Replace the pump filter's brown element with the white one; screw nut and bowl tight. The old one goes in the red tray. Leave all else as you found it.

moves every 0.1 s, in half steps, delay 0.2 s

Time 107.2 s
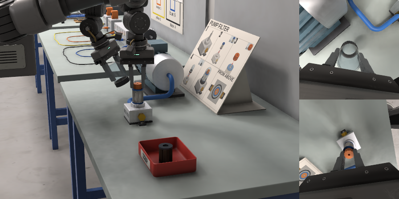C519 R486620647500600500402500518026e493527591 L466628710544590499447525419058e451534760

R500500498500594502500
R500500498500550500500
R500500500500514500500
hold
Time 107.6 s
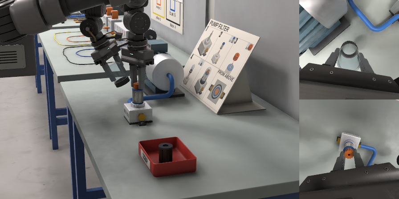C519 R487620647500600500439500579026e494529591 L467628710544590499447525419058e451534760

hold
R500500500500500500510
R500500500500500500509
hold
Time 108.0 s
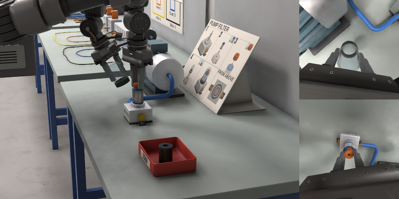C519 R487620647500600500440500580028e494529591 L467628710544590499447525419058e451534760

hold
R500500498500476500500
R500500500500432500500
R500498500500398500500e495484503
